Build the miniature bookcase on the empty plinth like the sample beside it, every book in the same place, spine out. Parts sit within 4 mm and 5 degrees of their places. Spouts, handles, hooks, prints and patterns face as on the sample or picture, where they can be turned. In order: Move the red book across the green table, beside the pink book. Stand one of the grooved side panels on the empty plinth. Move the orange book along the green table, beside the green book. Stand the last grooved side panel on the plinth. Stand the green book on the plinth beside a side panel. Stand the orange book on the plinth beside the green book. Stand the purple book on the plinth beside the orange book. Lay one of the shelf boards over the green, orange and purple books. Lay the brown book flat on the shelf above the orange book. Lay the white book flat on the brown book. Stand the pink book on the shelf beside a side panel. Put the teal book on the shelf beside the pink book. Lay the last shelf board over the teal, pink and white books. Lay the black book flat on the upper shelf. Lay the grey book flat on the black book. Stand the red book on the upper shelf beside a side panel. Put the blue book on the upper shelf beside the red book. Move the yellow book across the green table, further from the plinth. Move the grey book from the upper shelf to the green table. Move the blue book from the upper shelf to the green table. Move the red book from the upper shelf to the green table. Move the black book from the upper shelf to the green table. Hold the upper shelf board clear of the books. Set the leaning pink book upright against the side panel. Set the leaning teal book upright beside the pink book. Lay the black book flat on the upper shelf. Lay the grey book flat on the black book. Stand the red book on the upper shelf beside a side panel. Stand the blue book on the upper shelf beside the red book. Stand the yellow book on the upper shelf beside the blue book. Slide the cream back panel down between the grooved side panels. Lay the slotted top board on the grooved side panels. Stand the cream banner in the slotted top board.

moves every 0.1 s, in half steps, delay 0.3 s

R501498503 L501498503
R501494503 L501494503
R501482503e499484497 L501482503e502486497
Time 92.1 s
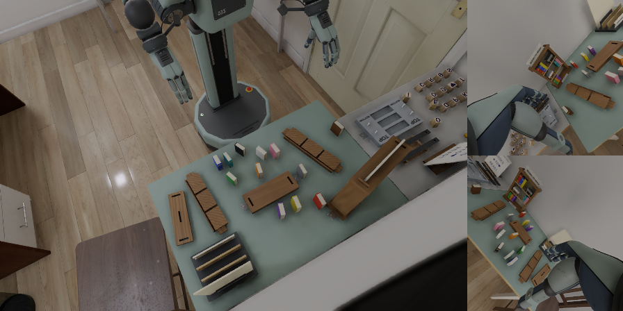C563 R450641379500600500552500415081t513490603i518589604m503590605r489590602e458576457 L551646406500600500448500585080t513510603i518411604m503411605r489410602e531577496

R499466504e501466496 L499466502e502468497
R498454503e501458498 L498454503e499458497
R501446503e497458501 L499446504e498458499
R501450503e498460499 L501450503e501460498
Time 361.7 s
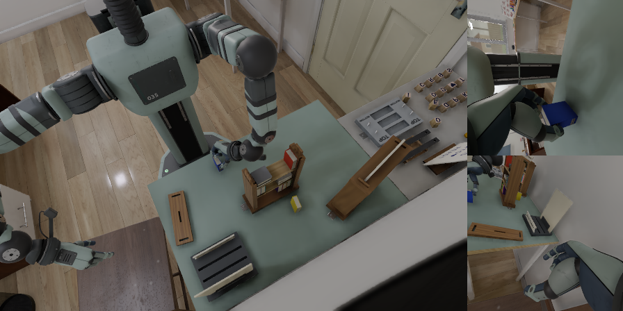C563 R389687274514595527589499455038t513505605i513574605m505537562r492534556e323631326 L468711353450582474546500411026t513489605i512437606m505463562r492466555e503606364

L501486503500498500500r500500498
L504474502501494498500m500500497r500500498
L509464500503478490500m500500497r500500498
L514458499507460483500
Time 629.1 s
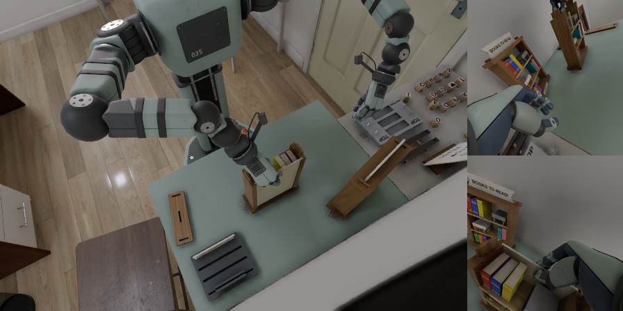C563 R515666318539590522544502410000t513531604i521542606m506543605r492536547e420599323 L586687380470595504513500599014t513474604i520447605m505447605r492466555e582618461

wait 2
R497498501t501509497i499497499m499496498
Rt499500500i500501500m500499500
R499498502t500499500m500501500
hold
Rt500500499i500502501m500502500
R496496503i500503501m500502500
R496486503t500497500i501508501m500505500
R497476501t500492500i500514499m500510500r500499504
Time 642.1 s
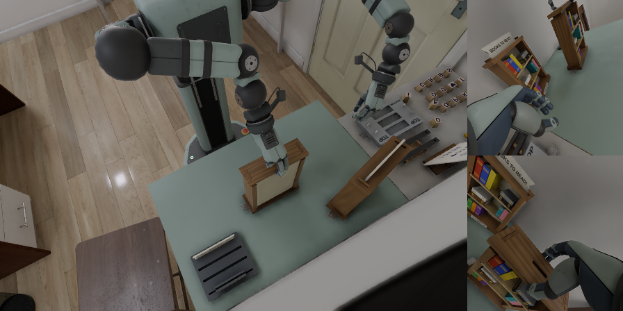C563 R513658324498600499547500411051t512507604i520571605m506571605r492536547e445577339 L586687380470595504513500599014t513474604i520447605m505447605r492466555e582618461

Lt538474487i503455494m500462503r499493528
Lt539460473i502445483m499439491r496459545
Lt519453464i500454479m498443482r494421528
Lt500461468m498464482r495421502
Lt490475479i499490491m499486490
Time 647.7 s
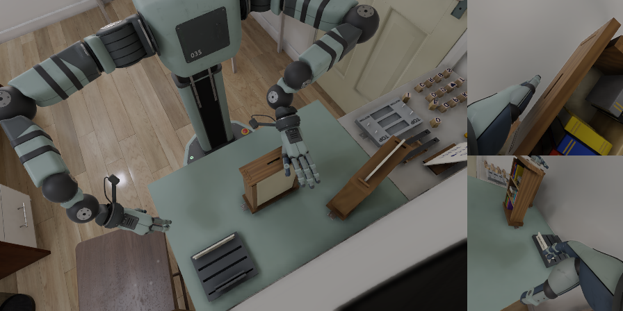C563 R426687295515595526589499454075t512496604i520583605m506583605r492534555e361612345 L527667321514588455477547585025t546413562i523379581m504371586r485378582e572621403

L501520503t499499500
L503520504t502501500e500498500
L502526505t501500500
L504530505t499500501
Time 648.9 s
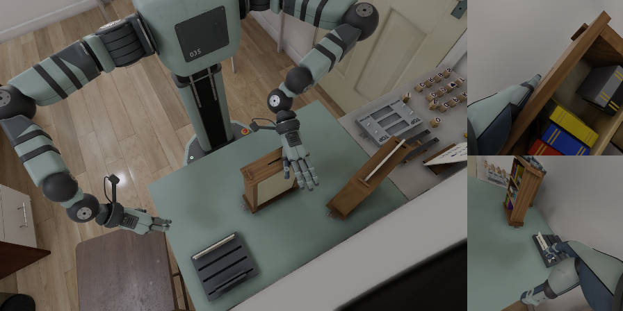C563 R426687295515595526589499454075t512496604i520583605m506583605r492534555e362612344 L527672321513589456477546586025t548413562i523379581m504371586r485378582e572621404

L447494477t499500499e455526448
L431500467t501500499e440532438
L428502465t499500500e434528439
L434502471t500499500e438522450
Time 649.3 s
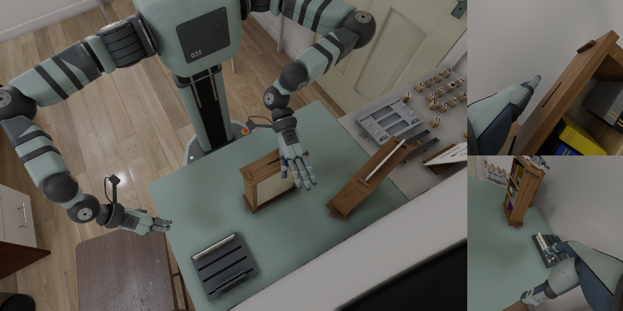C563 R426687295515595526589499454075t512496604i520583605m506583605r492534555e361612345 L524667319514588455477547585025t546413563i523379581m504371586r485378582e569623399

L454508481
L473514491t499500500
L489520499t501500500
L498524504t500500501
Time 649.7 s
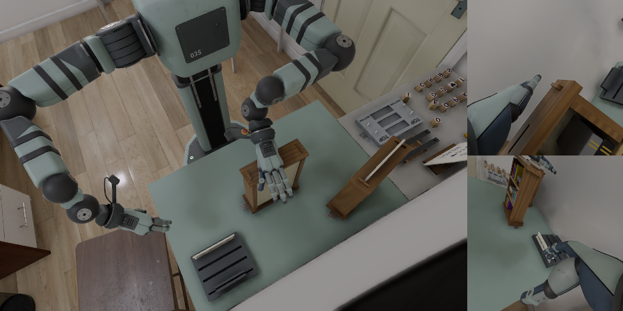C563 R426687295515595526589499454075t512496604i520583605m506583605r492534555e361612345 L509668311514588456477547585025t547413563i523379581m504371586r485378582e555630387

L501522503
L502530505t499500500
L502522501t498499500
L505526503t497499500
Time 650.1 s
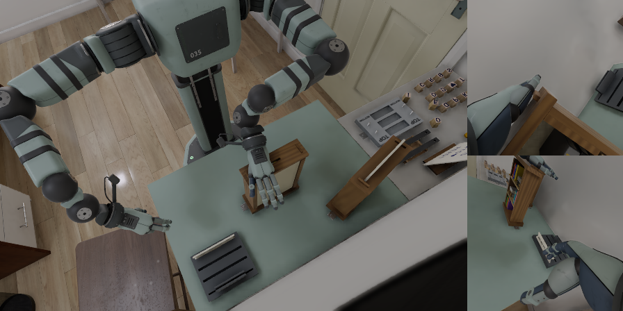C563 R426687295515595526589498454075t512496604i520583605m506583605r492534555e361612345 L505671309514588455477548585025t547413562i523379581m504371586r485378582e552629384

L505526503t495498500
Lt498500500
L503518504t502501500
L503508504
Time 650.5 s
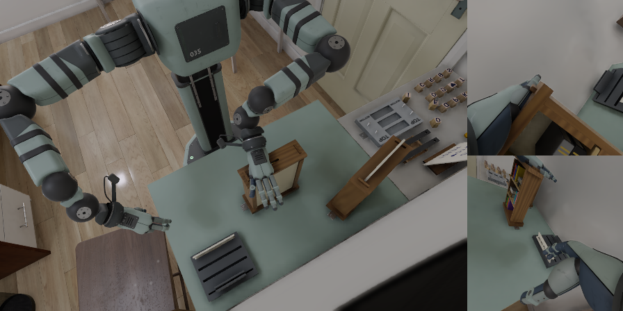C563 R426687296515595526589498454075t512496604i520583605m506583605r492534555e361611344 L505673309513588454477547585025t547413562i523379581m504371586r485378582e553627384

L501490503t505502500
L499472502t505502501
L498466504
L499472506498500499500t502501500e496512500
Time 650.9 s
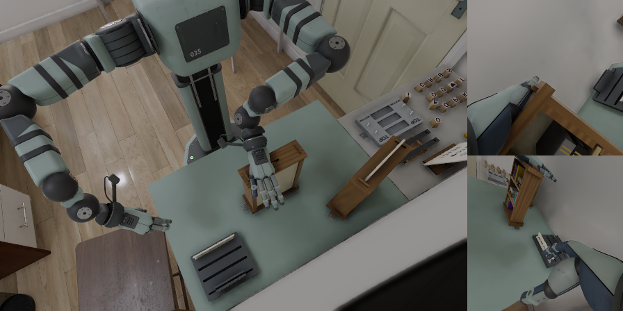C563 R426687295515595526589499454075t512496604i520583605m506583605r492534555e362612344 L505673309513589456476546585023t542411562i523379581m504371586r485378582e553628384

L499482506t499500500
hold
hold
hold
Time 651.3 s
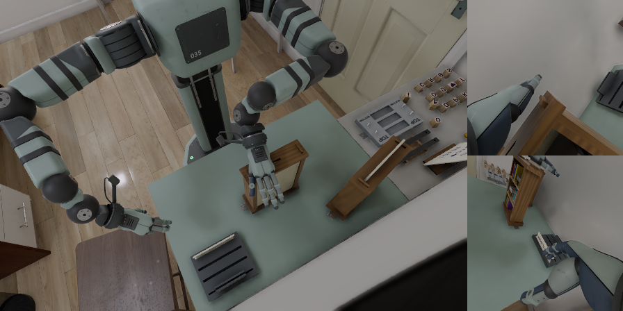C563 R426687295515595526589499454075t512496604i520583605m506583605r492534555e361612345 L505668309514588455477547585025t547413563i523379581m504371586r485378582e552631384

hold
hold
hold
hold
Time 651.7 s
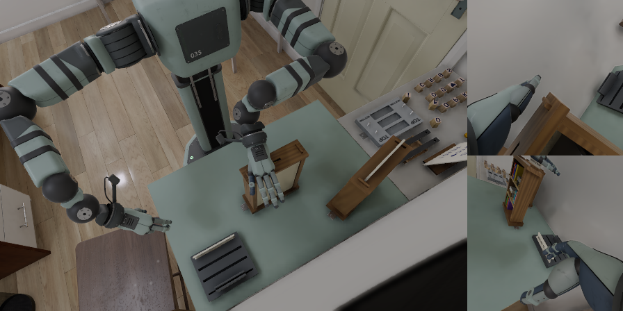C563 R426687295515595526589499454075t512496604i520583605m506583605r492534555e361612345 L505667309514588455477547585025t546413563i523379581m504371586r485378582e551631384

L502498505
hold
hold
L500498504
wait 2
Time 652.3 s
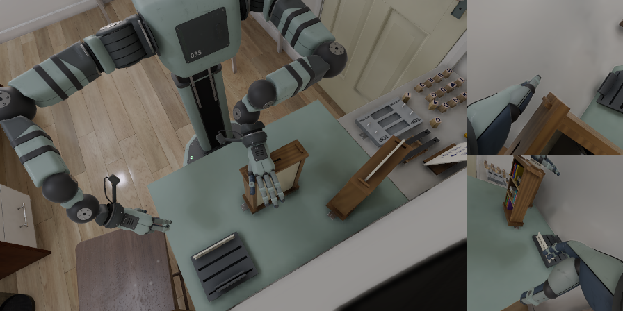C563 R426687295515595526589499454075t512496604i520583605m506583605r492534555e361612345 L505667309514588455477547585025t546413563i523379581m504371586r485378582e552632384

R506500501500502500500t500504500i500497500m500497500 L510496512502502501500
R513502497500506500500t500507500i500493500m500493500 L524492523504504502500
R523504494500510500500t500510500i500490500m500490500 L546488542506508505500
R535506489500516500500t500511500i500489500m500489500 L565486558509510509500
R549510483500522500500t500512500i500489500m500489500 L582486571512514511500e589482597
R561514477500526500500t500512500i500489500m500489500 L594490580517516511500e593488622
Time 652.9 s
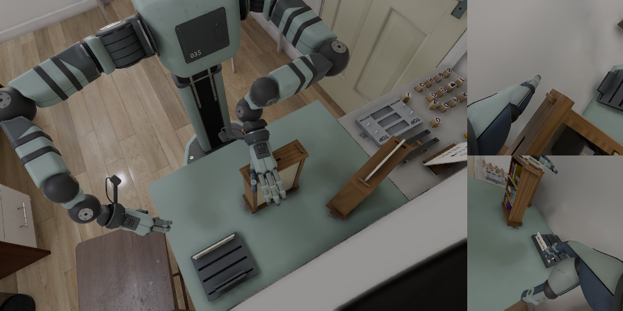C563 R427688295516595526588499452068t512499605i520579605m506580605r492534555e362612344 L507666311513589456478545586025t546413563i523379581m504371586r485378582e554631386

R570518473501530498500t500511500i500489500m500489500 L597496583516516513500e581490640
R576520469501534498500t500510500i500490500m500489500 L598504584514518512500e565490654
R576520469501536498500t500505500i500495500m500495500 L597512583514518512500e543492652
R576522469501536498500t500503500i500496500m500496500 L597522583514518512500
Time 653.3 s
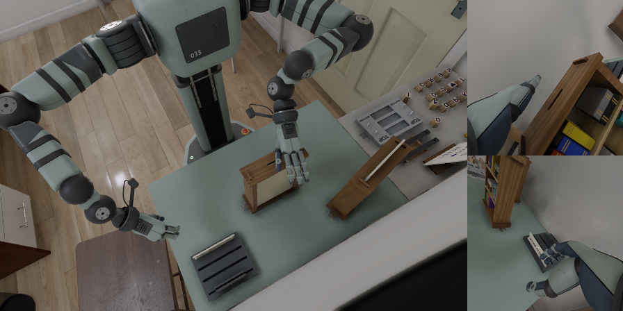C563 R438690290520595524580499439042t512512605i520566605m506567605r492534555e367611339 L524664326502593464484536592025t546413563i523379581m504371586r485378582e573627407

R571524471501532498500 L596532581514518512500
R560526475501528498500t501507498i499495499m500495498r500500499 L595538578515516510500
R542530483500520500500t500502500i500499500m500499500r500501500 L591540576515516510500
R528532490500514500500t500501500r500501500 L590544578517514511500
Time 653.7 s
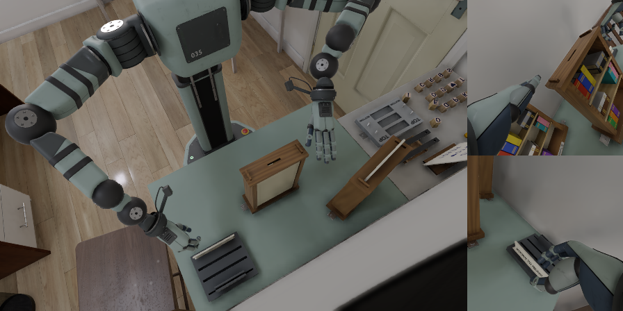C563 R455695283527594520561499421024t512521605i520557605m506558605r492534555e379613330 L545667344490596475494524597025t546413563i523379581m504371586r485378582e584625440

R513526496r500500501 L589544577517514511500
R503518499i500501500 L587544576517512511500
L578540567515510510500
L566536556513508509500
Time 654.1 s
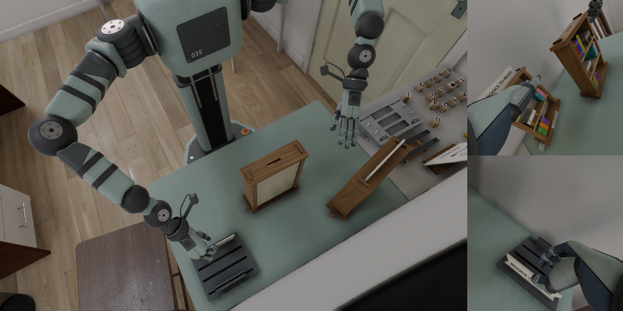C563 R466702279530594516547500412019t513524604i520555605m506555605r492534555e390617325 L565676362480597488504513599025t546413563i523379581m504371586r485378582e582621459

L545524539508506506500
L524514523505504503500
L510506512
hold
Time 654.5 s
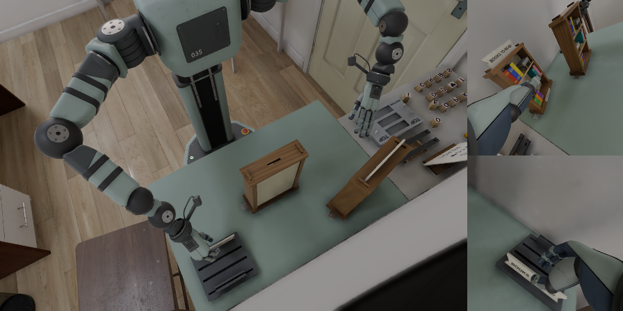C563 R466704278530594516547500411020t512523604i520555605m506556605r492534556e392618325 L581684376472596500511503599025t546413563i523379581m504371586r485378582e582620463

hold
hold
hold
R497500501 L496498498
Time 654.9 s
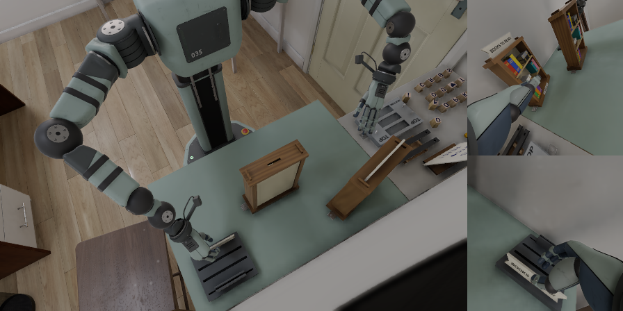C563 R466704278530594516547500412020t512523604i520555605m506556605r492534556e391618325 L587687380470595504514500599025t546413563i523379581m504371586r485378582e582620462

R496500500
L496498498
hold
hold
hold
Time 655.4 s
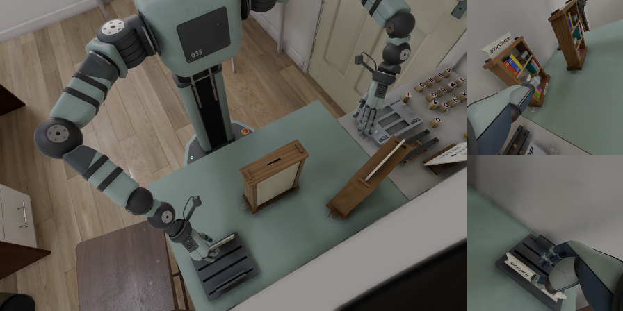C563 R466704278530594516547500412020t512523604i520555605m506556605r492534556e391618325 L586687380470595504513500599025t546413563i523379581m504371586r485378582e582620462

R499506502e499512502
R499516502e504518500 Le503506495
R497526501
R497530501
R497526501
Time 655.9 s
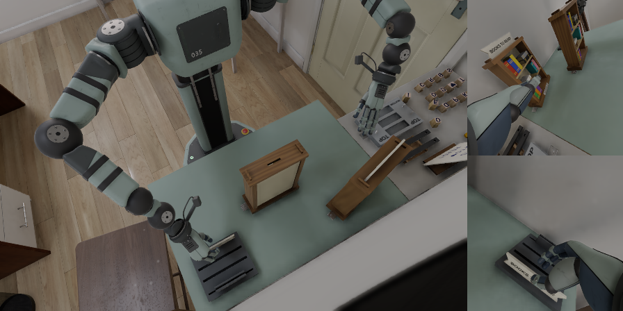C563 R466704278530594516547500412020t512523604i520555605m506556605r492534556e391619325 L586687379470595504513500599025t546413563i523379581m504371586r485378582e582620461

R496518503
R497508501
hold
hold
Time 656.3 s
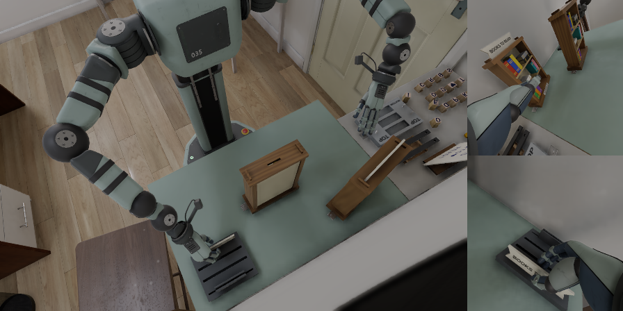C563 R466710278530594516547500412020t512523604i520555605m506556605r492534556e393623325 L586687379470595504513500599025t546413563i523379581m504371586r485378582e582621461

hold
Rt500503500i500496500m500496500
Rt500505500i500495500m500495500
Ri500495500m500494500
Rt500504500i500495500m500494500
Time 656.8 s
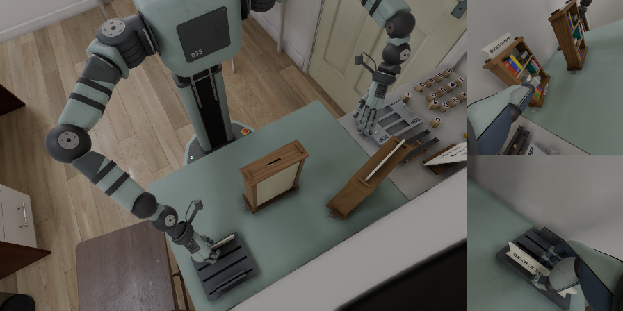C563 R466712278530594516547500412020t512523604i520555605m506556605r492534556e393623325 L586687379470595504513500599025t546413563i523379581m504371586r485378582e582621461

Rt500504500i500495500m500494500
Rt500504500i500494500m500494500
Rt500504500i500494500m500494500
Ri500495499m500499499
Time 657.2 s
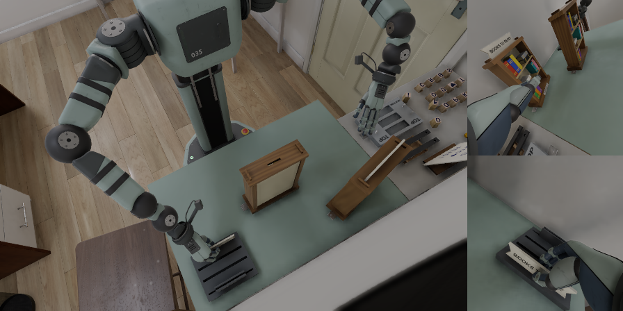C563 R466712278530594516547500412008t513528604i520549606m506549606r492534556e393623325 L586687379470595504513500599025t546413563i523379581m504371586r485378582e582621461

Rt501506498i499497499m499497498r500500499
R498500504t501513495i498496497m499494496r500500497
Rt502518493i498494497m499492496
hold
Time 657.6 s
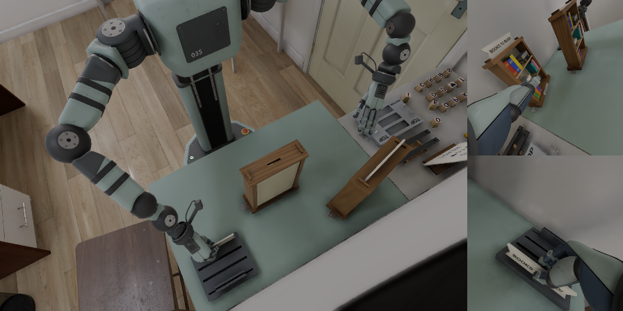C563 R466712278530594516547500412002t513530605i520544606m506545606r492534556e393623325 L586687379470595504513500599025t546413563i523379581m504371586r485378582e582621461

Ri498492497m499491496r500500498
Rr500500498
R497490501m499490495r500500498
R497478501
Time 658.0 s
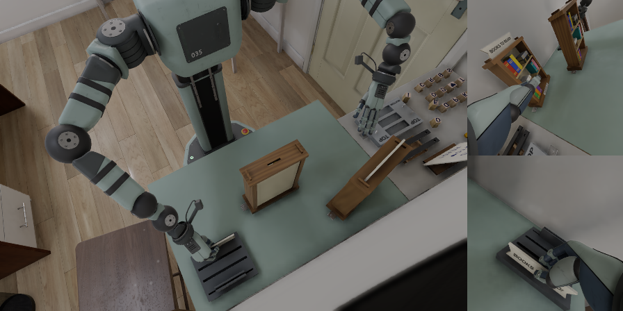C563 R466712278530594516547500412000t513532604i520545605m505545605r492534553e393623325 L586687379470595504513500599025t546413563i523379581m504371586r485378582e582621461

R503466504r500500498
R508454506
R523438516
R543422526m500492496r500501498
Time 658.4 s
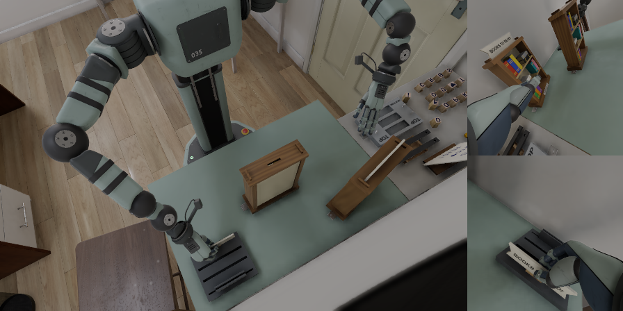C563 R466709278530594516547500412000t512532604i519545605m505544605r492534551e393622325 L586687379470595504513500599025t546413563i523379581m504371586r485378582e582621461

R558412532 L499500502
R565404536e525454495
R568400539e531452496
R569398540t501516494r500501499e540450496
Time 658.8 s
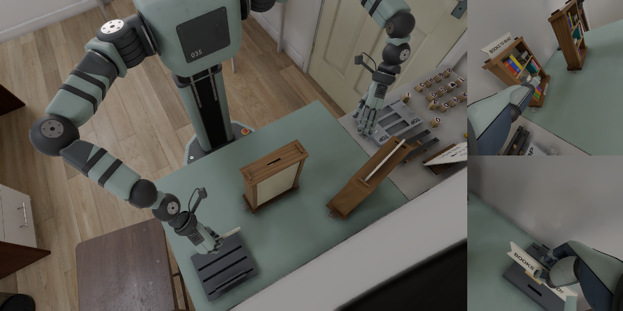C563 R471697281531594516547499411000t513532604i519545605m505544605r492534549e392615325 L586687379470595504513500599025t546413563i523379581m504371586r485378582e582621461

R568400542
R568402546
R565406553
R563410561
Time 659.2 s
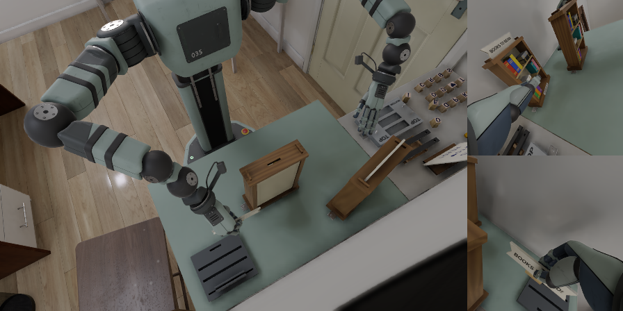C563 R487676289531594515547499411000t513532604i519545605m505544605r492535548e398604324 L586687379470595504513500599025t546413563i523379581m504371586r485378582e582621461

R557422572
R550440586
R540462588e551468515
R530484583e546482510
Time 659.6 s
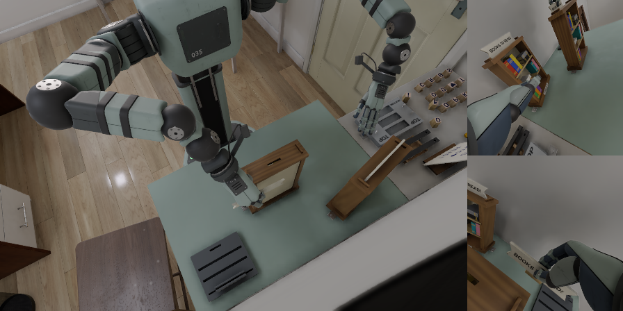C563 R503653303530594516547500412000t513532604i519545605m505544606r492536547e409590326 L586687380470595504513500599025t546413563i523379581m504371586r485378582e582621461

R518502561
R508516533
R500518513
hold
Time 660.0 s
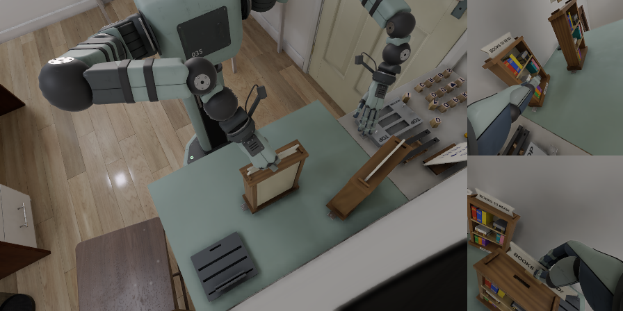C563 R511646320530594516547500412000t513532604i519545605m505544606r492536547e420582329 L586687380470595504513500599025t546413563i523379581m504371586r485378582e582621461

hold
R496498503498500499500
hold
hold
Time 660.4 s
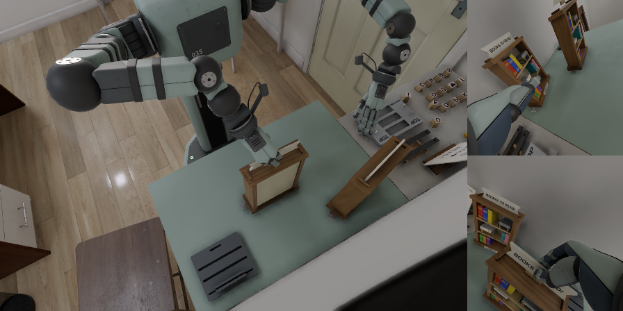C563 R513649324530594516547500412000t513532604i519545605m505544606r492536547e423583329 L586687379470595504513500599025t546413563i523379581m504371586r485378582e582621461

hold
Rt500515494i499492497m499491495
hold
hold
R496500500
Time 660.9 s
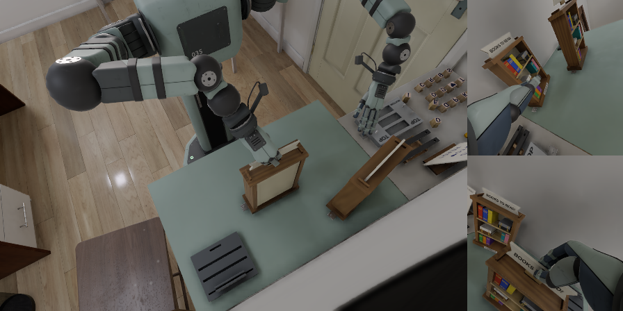C563 R513649324531594515547499412000t513532604i519545605m505544606r492536547e423582329 L586687380470595504513500599025t546413563i523379581m504371586r485378582e582621461

hold
hold
R497498501
hold
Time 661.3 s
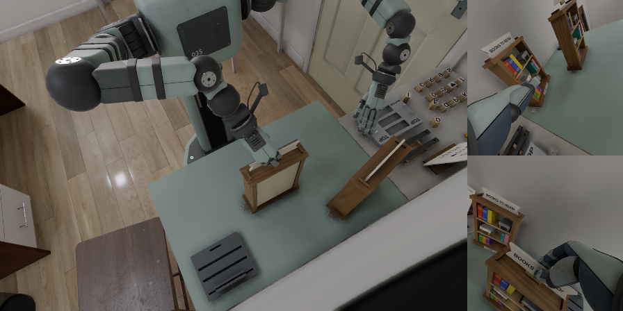C563 R513649324531594515547499411000t512532604i519545605m505544605r492536547e423582329 L586687380470595504513500599025t546413563i523379581m504371586r485378582e582621461

hold
R499502502497498496500
R499504502496498495500
R497504501495498497500
R496502503496498498500
hold
R497502501
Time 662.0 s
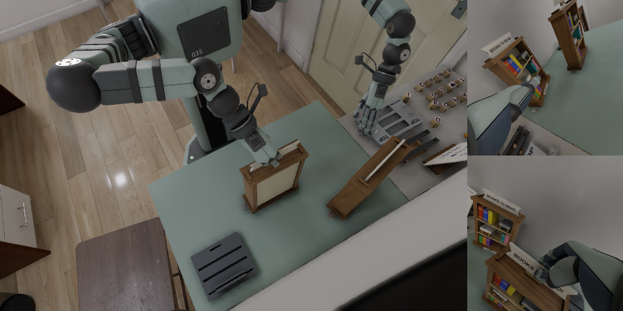C563 R513650324532594514547497412000t512532604i519545605m505544605r492536547e423583329 L586687380470595504513500599025t546413563i523379581m504371586r485378582e582621461

hold
R497504501
R497506501
R497506501
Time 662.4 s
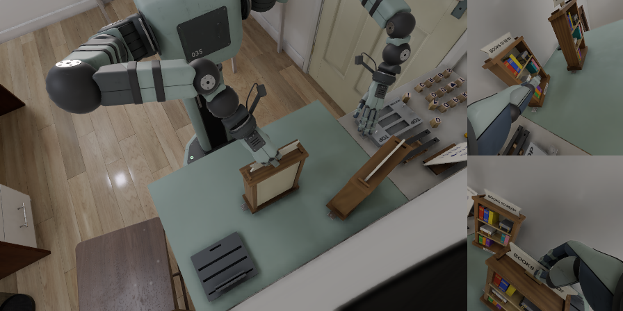C563 R513650324533594513548495412000t512532604i519545605m505544605r492536547e423584329 L586687380470595504513500599025t546413563i523379581m504371586r485378582e582621461

R497504501
R496504503
hold
hold
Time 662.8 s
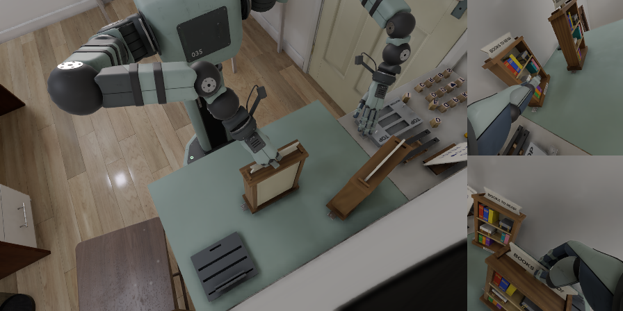C563 R513652324532594513548495412000t512532604i519545605m505544605r492536547e423584328 L586687380470595504513500599025t546413563i523379581m504371586r485378582e582621461

R497500501
hold
hold
R497502501
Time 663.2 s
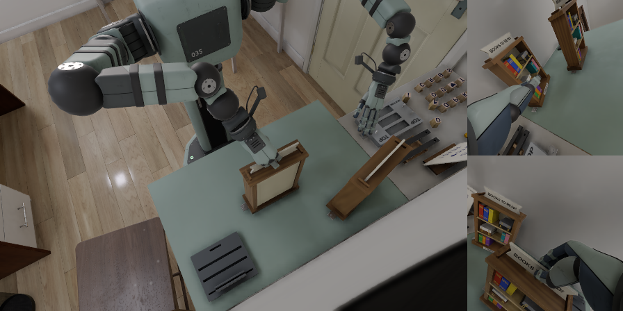C563 R513652324533594513548495412000t512532604i519545605m505544605r492536547e423584328 L586687380470595504513500599025t546413563i523379581m504371586r485378582e582621461

R497504501
R497506501
R499508502502500501500
R499508502
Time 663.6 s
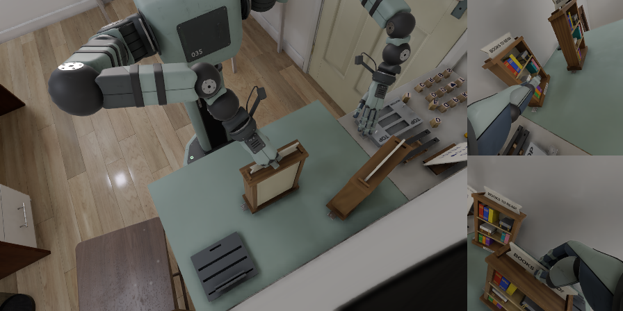C563 R513652324533594513548495412000t512532604i519545605m505544605r492536547e423585328 L586687380470595504513500599025t546413563i523379581m504371586r485378582e582621461

R497508501502500501500
hold
hold
hold
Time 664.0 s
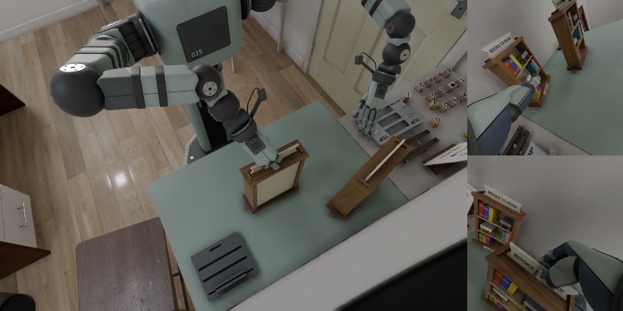C563 R513654324532594514548496412000t512532604i519545605m505544605r492536547e423585328 L586687380470595504513500599025t546413563i523379581m504371586r485378582e582621461

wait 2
Rt500508497i499496498m500496498
R497500501t499500500i500499500m500499500
Rt500499500i500501500m500501500
R497498501i500501500
R497490501t500499500i500501500m500501500
R497480501i500502500m500501500
R493472501t500496500i500505500m500505500
R483472498501498498500t500492500i500509500m500510500r500499504
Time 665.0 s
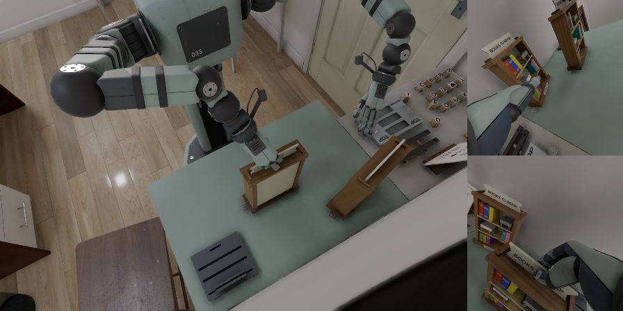C563 R513654324532594514548497412003t512530604i520546606m505546606r492536547e423585328 L586687380470595504513500599025t546413563i523379581m504371586r485378582e582621461

R461486489500494500500t501489500i500511500m500512500
R438502481500488500500t501488500i500512500m500513500r500500505
R415514472500484500500t501488500i500512500m500512500r500499505e402538490
R397522468499480502500t500488500i500512500m500512500e380550497
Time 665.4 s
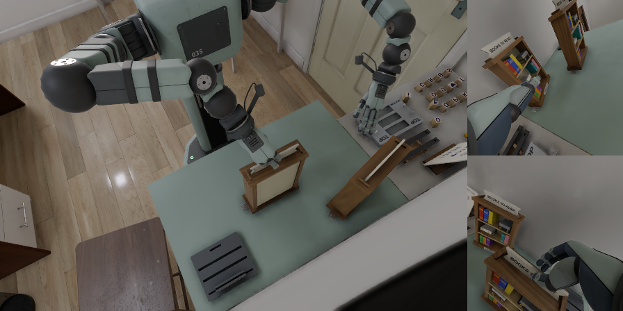C563 R511649323532594515549497413015t512525605i520552606m505552606r492535549e421583329 L587687380470595504513500599025t546413563i523379581m504371586r485378582e582621461

R389528466499478502500t500488500i500512500m500511500
R389532466499478502500t500488500i500511500m500511500r500500501
R391538467499478502500t500488500i500511500m500511500
R393544468501478503500i500508500m500509500
